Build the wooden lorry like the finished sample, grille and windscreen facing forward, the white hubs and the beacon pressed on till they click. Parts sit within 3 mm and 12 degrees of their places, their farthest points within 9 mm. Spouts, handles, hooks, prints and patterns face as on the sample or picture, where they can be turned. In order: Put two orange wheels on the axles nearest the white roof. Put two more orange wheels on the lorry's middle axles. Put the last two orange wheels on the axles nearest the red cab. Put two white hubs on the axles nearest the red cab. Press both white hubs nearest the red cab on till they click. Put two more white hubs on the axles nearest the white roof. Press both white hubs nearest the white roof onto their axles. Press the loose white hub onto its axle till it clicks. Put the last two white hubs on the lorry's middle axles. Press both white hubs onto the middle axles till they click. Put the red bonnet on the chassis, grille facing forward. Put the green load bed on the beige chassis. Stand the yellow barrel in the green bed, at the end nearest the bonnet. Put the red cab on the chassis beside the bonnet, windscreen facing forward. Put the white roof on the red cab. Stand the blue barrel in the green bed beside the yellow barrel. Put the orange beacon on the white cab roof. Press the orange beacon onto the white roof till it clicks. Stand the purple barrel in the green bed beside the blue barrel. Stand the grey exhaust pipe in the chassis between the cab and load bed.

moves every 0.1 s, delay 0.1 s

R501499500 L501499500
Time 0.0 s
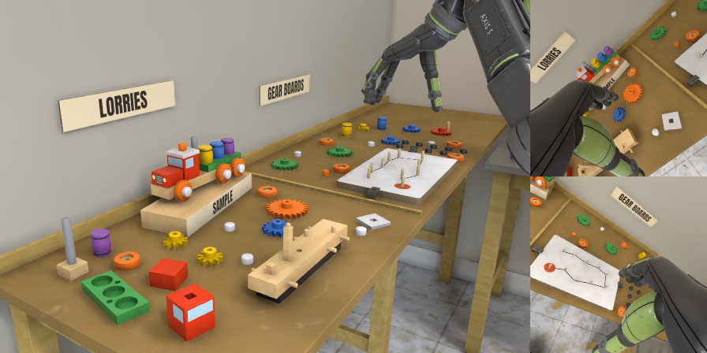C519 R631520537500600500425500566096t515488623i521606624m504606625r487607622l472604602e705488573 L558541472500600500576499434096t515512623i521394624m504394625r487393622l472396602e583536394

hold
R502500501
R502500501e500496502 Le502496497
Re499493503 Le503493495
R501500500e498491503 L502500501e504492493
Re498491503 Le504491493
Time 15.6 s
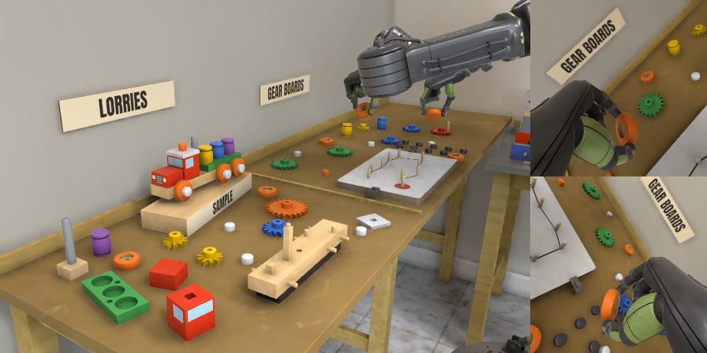C519 R621576619493599513401492509026t515519624i515574625m506545563r490543556l478541551e718504631 L561567583503599517557512419025t515481624i515426625m506455563r490457556l478458551e550528481

B501501505
B503503513
B506505523
B508507532
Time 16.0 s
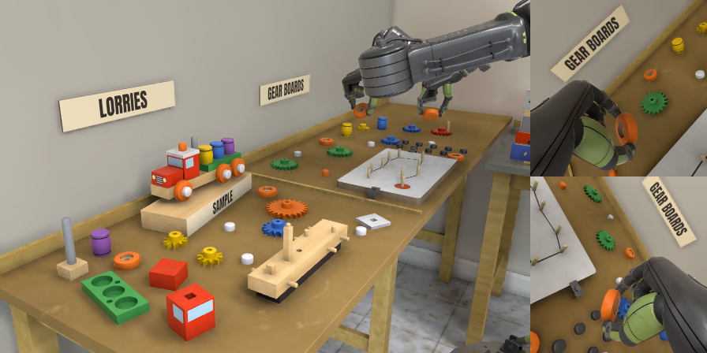C519 R616576618492599513401491506026t515519624i515574625m506545563r490543556l478541551e711504632 L557567579502599517560512421025t515481624i515426625m506455563r490457556l478458551e550528477

B510509540
B512511548
B513512555
B514514562
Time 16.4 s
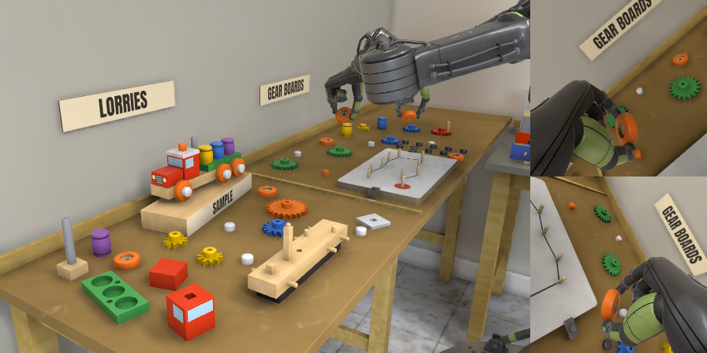C519 R594576609491599512401492491026t515519624i515574625m506545563r490543556l478541551e686504637 L541567562500599517571512430025t515481624i515426625m506455563r490457556l478458551e549528460

B516515567
B517516572
B518517576
B518518579
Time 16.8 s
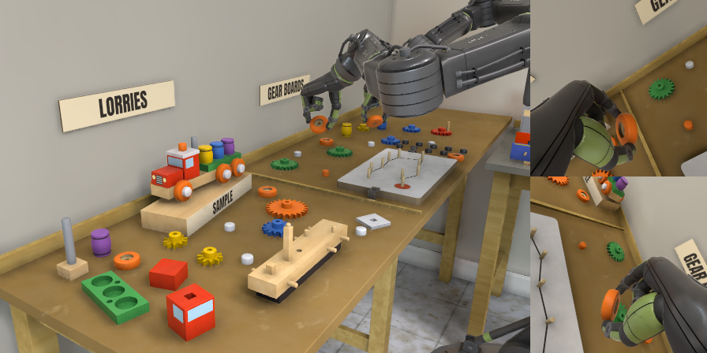C519 R564576589488599510405492470026t515519624i515574625m506545563r490543556l478541551e648504637 L523567532496599516584512447025t515481624i515426625m506455563r490457556l478458551e552528434

B519518580
B519518580
Lt499489498 B519518579
B518518578
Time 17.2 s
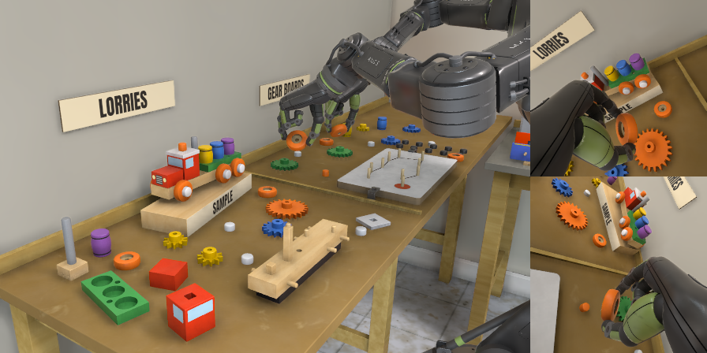C519 R536576560486599507415492448026t515519624i515574625m506545563r490543556l478541551e606504627 L510567495492599515594512469025t515481624i515426625m506455563r490457556l478458551e562528407

B517517575
B516516571
B515515565
B514513559
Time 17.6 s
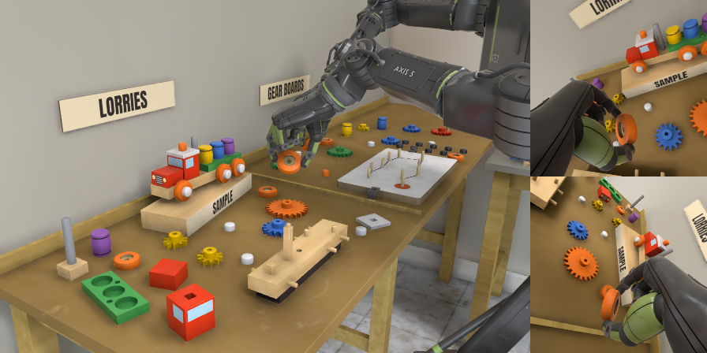C519 R519576532485599504427492432026t515519624i515574625m506545563r490543556l478541551e579504615 L507567463490599513599512488025t514481624i515426625m506455563r490457556l478458551e573528390

Lt502490499 B513512553
B511510546
B509508537
B507506528
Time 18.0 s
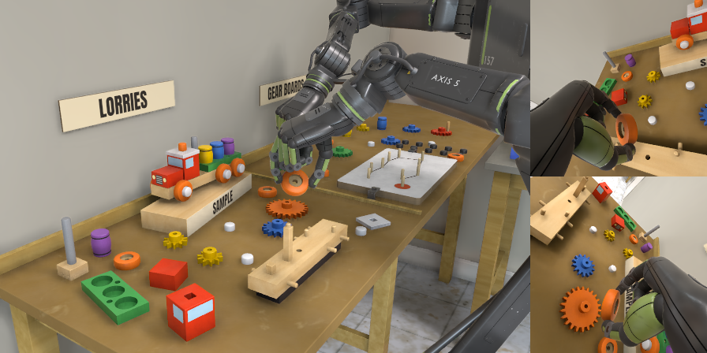C519 R510576507485599502439492421026t515519624i515574625m506545563r490543556l478541551e552504595 L509567437487599512599512505026t515481624i515426625m506455563r490457556l478458551e589528373

B505504520
B503502511
hold
hold
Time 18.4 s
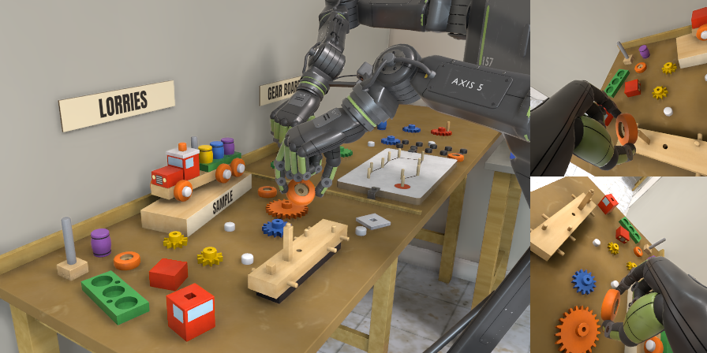C519 R508576500485599501442492419026t515519624i515574625m506545563r490543556l478541551e546504590 L510567430487599511599512509026t515481624i515426625m506455563r490457556l478458551e592528370

hold
hold
hold
R500504490496499495500 L512507505507493502500
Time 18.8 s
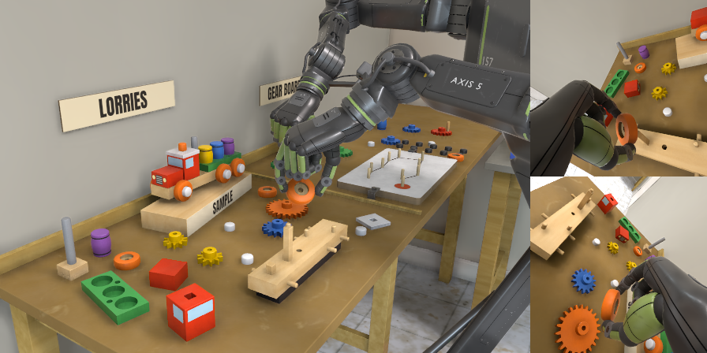C519 R508576501485599501442492419026t515519624i515574625m506545563r490543556l478541551e547504590 L510567431487599511599512509026t515481624i515426625m506455563r490457556l478458551e592528371

R498509480491498489500 L525515511513486504500
R498512476488498486500 L532520514516483506500
R498513475488498485500 L533521515517482508500
R498514475488497485500e488511479 L532523516516482510500e516518501
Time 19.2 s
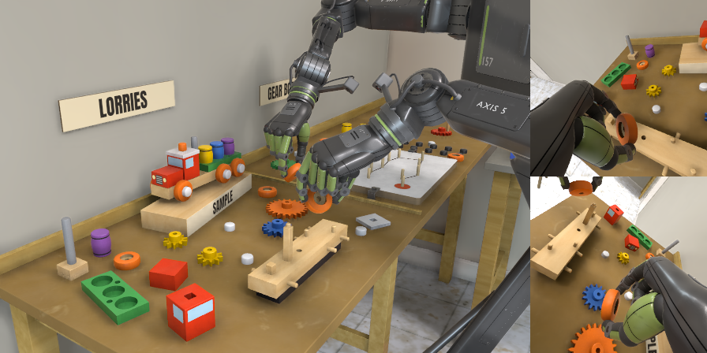C519 R508582490505599485443491418026t515519624i515574625m506545563r490543556l478541551e542505583 L521575437474592528592516535026t515481624i515426625m506455563r490457556l478458551e602538370

R497514475487498486500e492527484 L531523517515483511500e524533509
R498516475487498485500 L530524517514483512500
R499517476487497485500 L531527517514482513500
R502520478487497485500 L529528519513482515500
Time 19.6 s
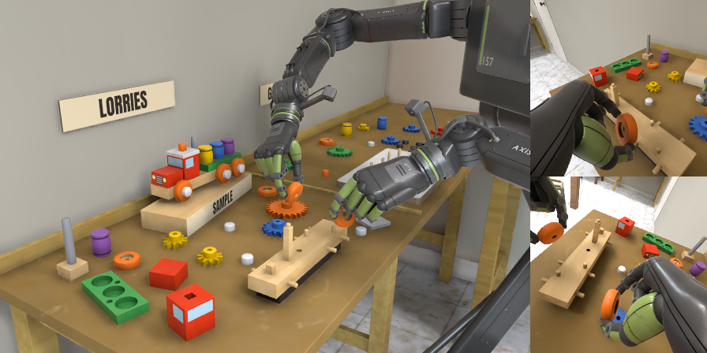C519 R507588480525592470444489418026t515519624i515574625m506545563r490543556l478541551e540516578 L532584444453581536579520558026t515481624i515426625m506455563r490457556l478458551e610550373

R503522480488497485500 L526530519512482515500t500489498e527541532
R505523485490497489500 L517532516509485514500e519533532
R507523490493498493500 L506531513506489511500e511525528
R505515495 L501519508503494506500
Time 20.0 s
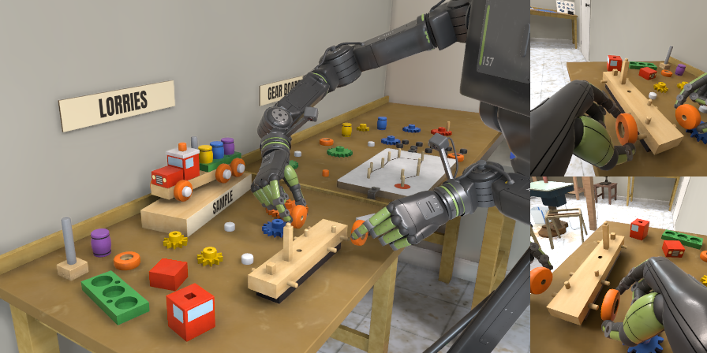C519 R510599471545578457445486417026t515519624i515574625m506545563r490543556l478541551e544540568 L540599452428561533556524579025t515481624i515426625m506455563r490457556l478458551e623570389

R503504499499500499500 L500506503
R501499500
hold
hold
R503500500501501501500 L498500501500501501500
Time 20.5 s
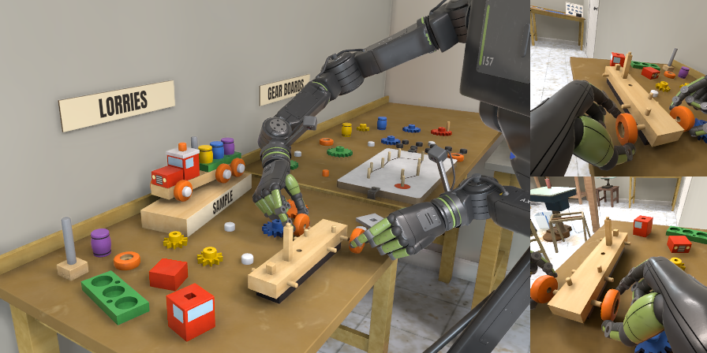C519 R510600471546578456445486418026t515519624i515574625m506545563r490543556l478541551e544542568 L540601453426560532554524580025t515481624i515426625m506455563r490457556l478458551e623571391

R505501500502502502500 L496501502
R505500499501502502500 L497501502
R503499499 L498499502
R503499499 L498499502
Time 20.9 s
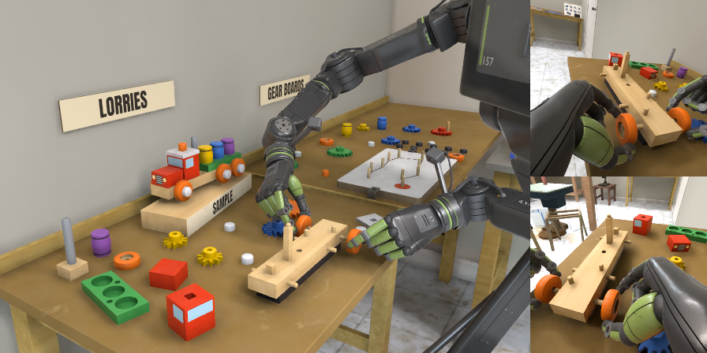C519 R512601470543579457444486419026t515519624i515574625m506545563r490543556l478541551e544541569 L539601453426559533555524580025t515481624i515426625m506455563r490457556l478458551e622571392

R503499499 L498499502
R504499498 L498499502
L498499502
R502498499
